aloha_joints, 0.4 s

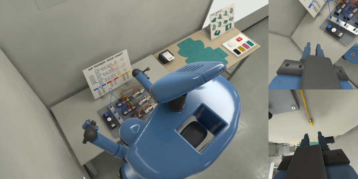R joints 8 25 60 -39 -84 -89, 559 -427 65, -6 -62 -78, 100 -9 -1, 33. L joints 32 -3 142 38 -109 -83, 433 284 306, 60 -31 -74, -79 -37 -49, 22. Torso joints 756. Base. Camera -129 447 1586, 37 -38 -85, -68 -74 4
[0.560, -0.048, 2.471, 0.661, -1.901, -1.448, 0.23, 0.146, 0.430, 1.049, -0.680, -1.468, -1.562, 0.35, 0.756, 0.000, 0.000, 0.000]

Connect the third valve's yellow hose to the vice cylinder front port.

[0.560, -0.047, 2.471, 0.661, -1.902, -1.448, 0.23, 0.146, 0.443, 0.962, -0.687, -1.406, -1.518, 0.35, 0.756, 0.000, 0.000, 0.000]
